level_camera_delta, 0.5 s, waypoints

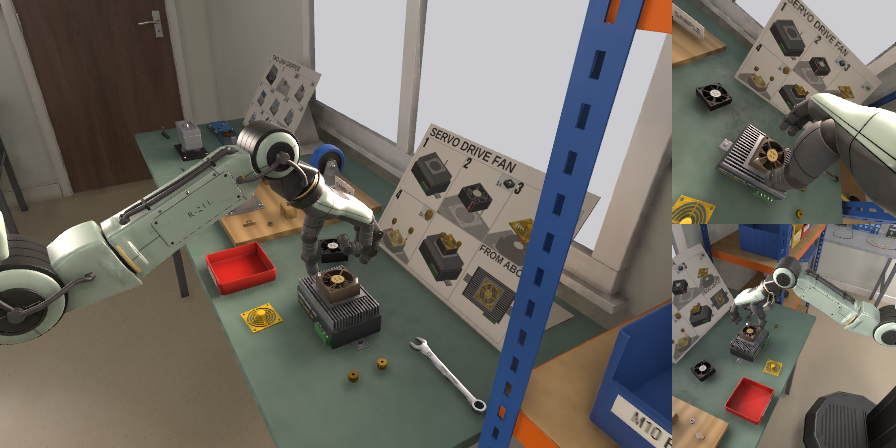R 4 462 673, -1 100 -1, 88 2 47, 78, tips 19 8 148, 31 104 150, 9 105 150, -13 48 80. Camera 592, 0 50 86, 100 0 0

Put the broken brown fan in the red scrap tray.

R501543500500500499501t500500500i500500500m500500500r500500500
